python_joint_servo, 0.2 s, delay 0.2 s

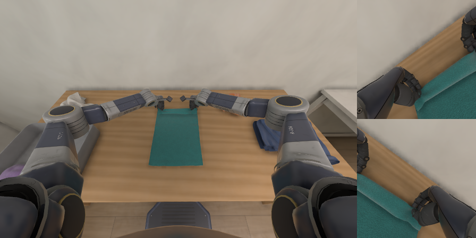R joints 21 80 -108 61 57 -40 62, 666 -90 835, 3 9 -100, 100 4 3, 0, tips 16 43 122, 21 58 125, 4 56 125, -13 54 122, -27 56 109. L joints 25 75 -101 63 53 -42 55, 664 111 835, 3 -9 -100, -100 5 -3, 0, tips 16 -43 122, 21 -56 125, 4 -57 125, -13 -53 121, -28 -55 110. Torso joints 572. Base. Head 0 52. Camera 111 0 1426, 62 0 -79, 0 -100 0
right.servo_j([0.360, 1.393, -1.890, 1.069, 0.988, -0.696, 1.078])
right.gripper.move(0.000)
right.move_thumb(0.016, 0.043, 0.122)
right.move_index(0.021, 0.058, 0.125)
right.move_middle(0.004, 0.056, 0.125)
right.move_ring(-0.013, 0.054, 0.122)
right.move_little(-0.027, 0.056, 0.109)
left.servo_j([0.442, 1.317, -1.769, 1.101, 0.920, -0.739, 0.966])
left.gripper.move(0.000)
left.move_thumb(0.016, -0.043, 0.122)
left.move_index(0.021, -0.056, 0.125)
left.move_middle(0.004, -0.057, 0.125)
left.move_ring(-0.013, -0.053, 0.121)
left.move_little(-0.028, -0.055, 0.110)
torso.move(0.572)
base.move(0.000, 0.000, 0.000)
head.move(-0.002, 0.902)

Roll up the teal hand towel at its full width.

right.servo_j([0.447, 1.339, -1.897, 1.249, 0.525, -0.707, 1.437])
right.move_thumb(0.017, 0.052, 0.118)
right.move_index(0.021, 0.049, 0.122)
right.move_middle(0.004, 0.053, 0.123)
right.move_little(-0.027, 0.055, 0.109)
left.servo_j([0.533, 1.255, -1.791, 1.274, 0.500, -0.719, 1.281])
left.move_thumb(0.016, -0.053, 0.118)
left.move_index(0.020, -0.049, 0.122)
left.move_middle(0.004, -0.054, 0.124)
left.move_ring(-0.013, -0.052, 0.121)
left.move_little(-0.028, -0.054, 0.110)
head.move(0.000, 0.902)
